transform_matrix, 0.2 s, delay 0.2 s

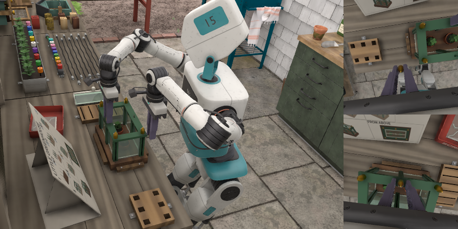R 489 -7 175, 0 0 -100, 17 -99 0, 30. L 341 172 217, 0 0 -100, 17 -99 0, 17. Base. Camera 614 1207 1079, -26 -77 -58, -96 24 11
right matrix: 0.986 0.166 -0.003 0.489 0.166 -0.986 -0.001 -0.007 -0.003 0.001 -1.000 0.175; gripper: 0.030
left matrix: 0.986 0.166 0.002 0.341 0.166 -0.986 -0.002 0.172 0.001 0.003 -1.000 0.217; gripper: 0.017
base: 0.000 0.000 0.000

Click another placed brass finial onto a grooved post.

right matrix: 0.986 0.166 -0.001 0.488 0.166 -0.986 -0.001 -0.007 -0.001 0.000 -1.000 0.204
left matrix: 0.986 0.166 0.002 0.341 0.166 -0.986 -0.002 0.173 0.001 0.003 -1.000 0.218; gripper: 0.000
